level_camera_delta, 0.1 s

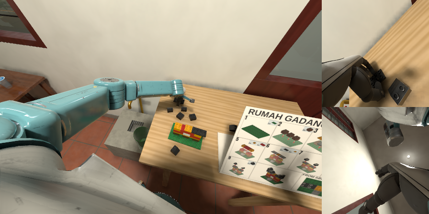R 356 157 70, 24 -38 89, -68 -72 -12, 96, tips 15 -12 123, 21 106 124, 4 106 125. L 115 588 512, 0 100 0, -33 0 -95, 15, tips 17 -25 107, 17 -67 108, 6 -44 67. Base. Head 29 52. Camera 587, 0 78 62, 100 0 0

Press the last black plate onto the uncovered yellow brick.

R500500501t500500500i500500500m500500500 L500502500500500500485t500496498i501506498m500500498 B500500500
